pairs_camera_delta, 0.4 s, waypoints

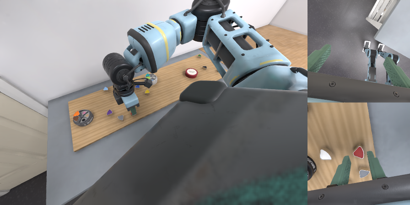R -99 27 462, 1 58 81, 49 70 -51, 35. L -386 262 123, 1 59 81, 70 -58 42, 110. Base. Head -46 54. Camera 1251, 0 -58 -81

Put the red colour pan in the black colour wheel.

R: position x=+0 y=+12 z=+18 rotation rx=+0.0 ry=+0.1 rz=+0.0 | L: position x=+0 y=+0 z=+0 | base forward=+0 left=+0 turn_left=+0.0
